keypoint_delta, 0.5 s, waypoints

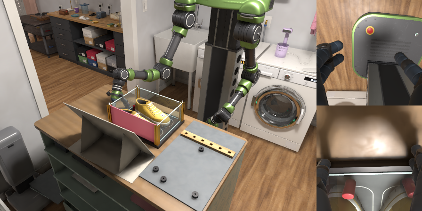R -235 867 1235, 11 99 -6, 51 0 86, 126, tips 0 -75 145, 12 74 147, -12 74 146. L 382 1162 1349, 1 100 0, -76 1 65, 83, tips 0 51 145, 12 -49 147, -12 -50 146. Base. Camera 1748, 0 55 83, 100 0 0

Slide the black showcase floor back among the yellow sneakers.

R472482519514500525484500475t500519500i500482500m500480500 L511498489536500531466500467t500502500i500497500m500498500 B500500501
